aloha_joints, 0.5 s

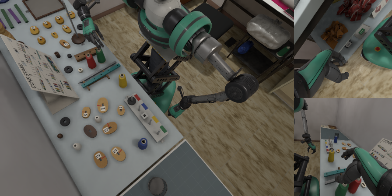R joints -15 55 19 132 111 -69 -27, 316 -172 950, -22 50 -84, 55 77 31, 67, tips 15 6 125, 24 88 126, 6 88 125, -10 40 66, -21 39 59. L joints -12 94 -64 121 156 25 -81, 118 364 626, -33 8 -94, -91 25 34, 30, tips 15 -24 124, 24 -69 125, 7 -69 126, -10 -40 66, -22 -39 59. Torso joints 240. Base. Camera 574 493 1698, -31 -28 -91, -78 62 7
[-0.209, 1.637, -1.109, 2.110, 2.720, 0.430, -1.414, 0.32, 0.015, -0.024, 0.124, 0.024, -0.069, 0.125, 0.007, -0.069, 0.126, -0.010, -0.040, 0.066, -0.022, -0.039, 0.059, -0.264, 0.961, 0.336, 2.299, 1.936, -1.204, -0.471, 0.70, 0.015, 0.006, 0.125, 0.024, 0.088, 0.126, 0.006, 0.088, 0.125, -0.010, 0.040, 0.066, -0.021, 0.039, 0.059, 0.240, 0.000, 0.000, 0.000]

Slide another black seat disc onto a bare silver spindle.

[-0.209, 1.637, -1.109, 2.111, 2.722, 0.432, -1.416, 0.32, 0.015, -0.024, 0.124, 0.024, -0.069, 0.125, 0.007, -0.069, 0.125, -0.010, -0.040, 0.066, -0.022, -0.039, 0.059, -0.588, 0.771, 0.724, 2.251, 1.795, -1.378, -0.605, 0.70, 0.015, 0.006, 0.124, 0.023, 0.088, 0.126, 0.006, 0.088, 0.125, -0.010, 0.040, 0.066, -0.021, 0.039, 0.059, 0.240, 0.000, 0.000, 0.000]
